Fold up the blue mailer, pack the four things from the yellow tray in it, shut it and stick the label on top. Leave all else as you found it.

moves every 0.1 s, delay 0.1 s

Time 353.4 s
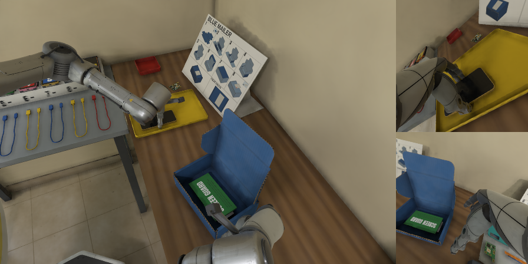C547 R524651317477591535586501552074t509490633i516612634m507547580r489544571e493609198 L455693448497600501538502408069t511494634i526409636m507409635r489455562e381620440

L499490499
L498490499
L492492496e497493503
L483494493
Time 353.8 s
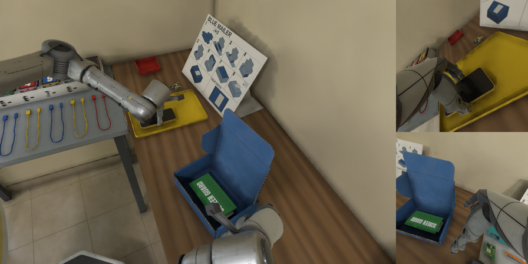C547 R524651317477591535586501552074t509490633i516612634m507547580r489544571e493609198 L455689448498600502538502408069t511494634i526409636m507409635r489455562e380618441

L476496492
L473498492
L476501493
L482504494
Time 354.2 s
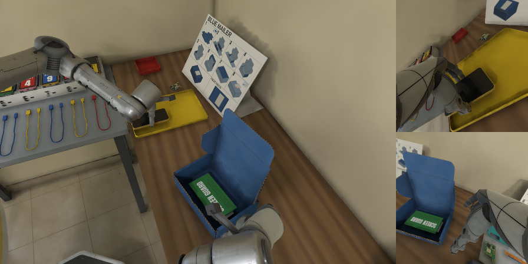C547 R524651317477591535586501552074t509490633i516612634m507547580r489544571e493609198 L445688444498600502538502408069t511494634i526409636m507409635r489455562e371617443

L490506496
L496508499
L499508500
L500507500
